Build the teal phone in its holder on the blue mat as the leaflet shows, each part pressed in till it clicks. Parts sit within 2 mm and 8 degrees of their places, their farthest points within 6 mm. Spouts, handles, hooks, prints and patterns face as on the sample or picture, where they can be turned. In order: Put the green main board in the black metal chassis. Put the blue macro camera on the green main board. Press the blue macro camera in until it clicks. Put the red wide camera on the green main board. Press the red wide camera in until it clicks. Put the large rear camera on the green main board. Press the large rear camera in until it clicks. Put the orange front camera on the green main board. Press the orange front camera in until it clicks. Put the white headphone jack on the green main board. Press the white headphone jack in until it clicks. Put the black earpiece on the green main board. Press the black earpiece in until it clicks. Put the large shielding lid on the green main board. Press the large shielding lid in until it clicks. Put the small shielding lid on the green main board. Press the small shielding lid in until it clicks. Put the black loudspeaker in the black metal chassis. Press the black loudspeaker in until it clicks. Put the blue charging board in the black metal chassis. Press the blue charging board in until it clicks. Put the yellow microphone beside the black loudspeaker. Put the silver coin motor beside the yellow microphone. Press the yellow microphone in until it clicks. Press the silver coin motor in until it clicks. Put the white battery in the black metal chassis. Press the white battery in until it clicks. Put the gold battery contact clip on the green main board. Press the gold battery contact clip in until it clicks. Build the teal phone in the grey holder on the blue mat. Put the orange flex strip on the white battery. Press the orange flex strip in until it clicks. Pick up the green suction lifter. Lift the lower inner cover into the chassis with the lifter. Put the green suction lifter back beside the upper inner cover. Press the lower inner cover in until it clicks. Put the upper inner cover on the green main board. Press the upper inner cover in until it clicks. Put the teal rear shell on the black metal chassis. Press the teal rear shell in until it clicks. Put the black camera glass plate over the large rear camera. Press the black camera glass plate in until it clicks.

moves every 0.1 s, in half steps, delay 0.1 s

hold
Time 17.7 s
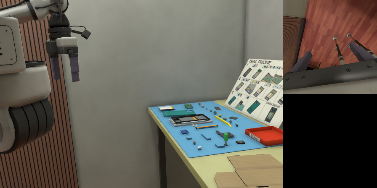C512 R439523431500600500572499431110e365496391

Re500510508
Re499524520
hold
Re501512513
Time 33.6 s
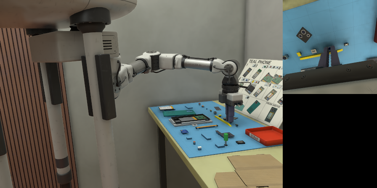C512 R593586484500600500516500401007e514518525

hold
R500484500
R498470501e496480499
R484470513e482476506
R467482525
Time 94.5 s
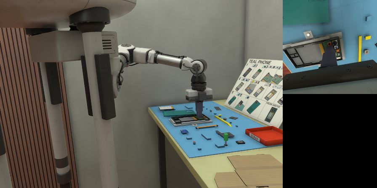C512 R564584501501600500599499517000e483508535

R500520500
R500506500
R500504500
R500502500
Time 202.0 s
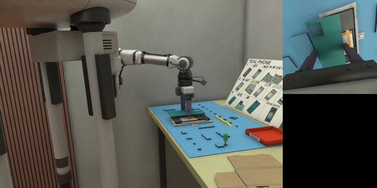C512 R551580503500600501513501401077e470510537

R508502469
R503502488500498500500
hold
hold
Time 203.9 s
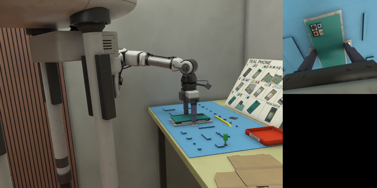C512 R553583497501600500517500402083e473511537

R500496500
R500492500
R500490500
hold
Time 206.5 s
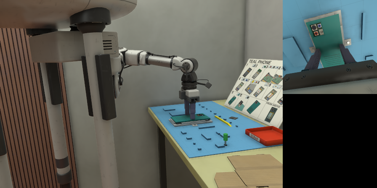C512 R553582497500600500516500401055e473511537

R585488505500548500500e577506490
R612490506502564500500e601514484
R626494507502572500500e609518478
R629498506500572500500e611524470
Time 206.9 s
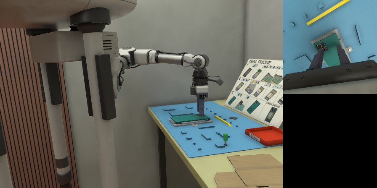C512 R568578498500600500486500401039e487512535

R628504508500572498500e606524463
R624510507500572498500e601528458
R602518505500558498500e582526461
R573522504500542498500
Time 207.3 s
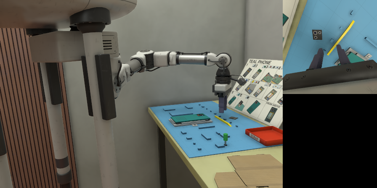C512 R597579499499600499435499424039e513518526

R538518505502522499500
hold
hold
hold
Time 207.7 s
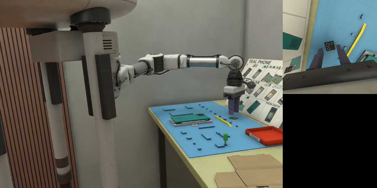C512 R604582500500600500425500433039e517520524

R500500500
R500502500
R500512500
R500524500
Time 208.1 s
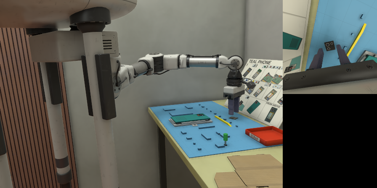C512 R604582500500600500426500433039e517520524

R500528500
R500522500
R500514500
R500510500
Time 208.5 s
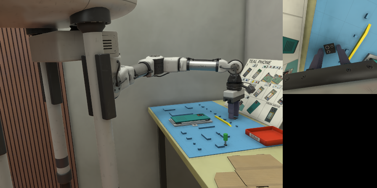C512 R604587500500600500426500433039e517523524

hold
hold
R500502500500500500487
hold
hold
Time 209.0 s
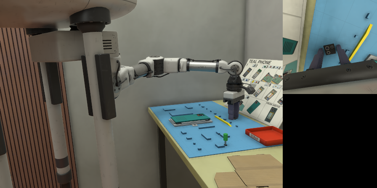C512 R604588500500600500426500433035e517524524

hold
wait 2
R500480502
R498460501500498500500e494474500
R479452503500482500500e479468509
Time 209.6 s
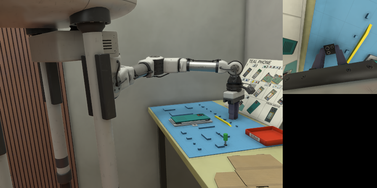C512 R604586500500600500426500433029e517521524

R451462504500462500500e460470521
R417478510498436500500e427474537
R392488512498416500500e400474545
R377498512498406500500e390476542
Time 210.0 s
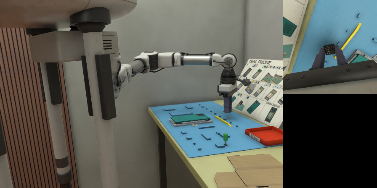C512 R595579501500600500444501417029e509517528

R377504512500406502500e393476533
R401512510500422502500e410482523
R428514507498444501500e437490513
R462510503498470501500e467498506
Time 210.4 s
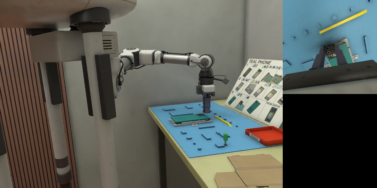C512 R572580504501600501503501400029e488512535

hold
hold
hold
R500506500500500502500
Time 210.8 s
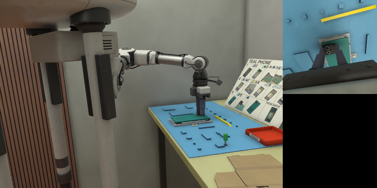C512 R567581504500600500517500401029e483512536

R500510500501500504500
R502510500
R502506500500500500510
R500504500500500500505
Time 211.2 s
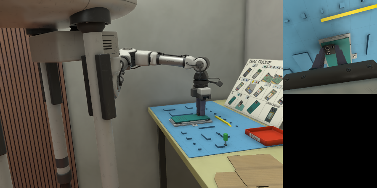C512 R567582504498600500517500401029e485512536

hold
hold
hold
hold
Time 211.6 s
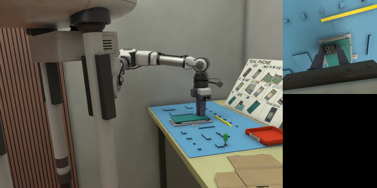C512 R567583504498600500517501401038e485513536

hold
R500496500
R500492500
R500492500
R500496500500500498477
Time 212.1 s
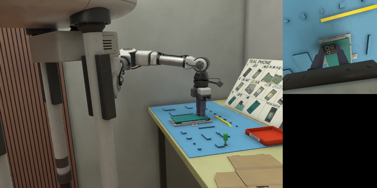C512 R567582504498600500517500401034e485512536

R500498500
R500498500499500498500
R500500500499500498500
hold
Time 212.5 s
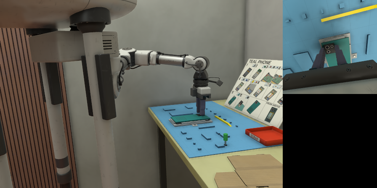C512 R567581504499600500517500401021e484512536

R500504500500500498500
R500508500
hold
hold
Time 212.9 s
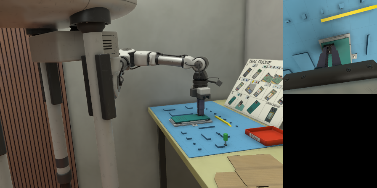C512 R567582504500600500517500401011e483513536

R498502501
R498504501
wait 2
R498518501
R498530501
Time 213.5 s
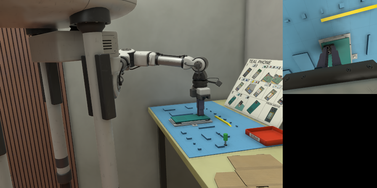C512 R567582504500600500517500401011e483513536

R498534501
R498534501
R498522501e500500500
R498508501
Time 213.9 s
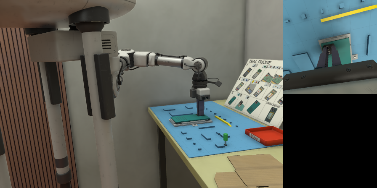C512 R567583504501600500517500401011e483514537

R498504501
hold
hold
R498482501
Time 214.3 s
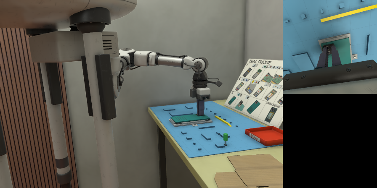C512 R567582504500600500516500401011e483513536

R498462501500500502539
R492450500
R486450499
R474440496e472464495
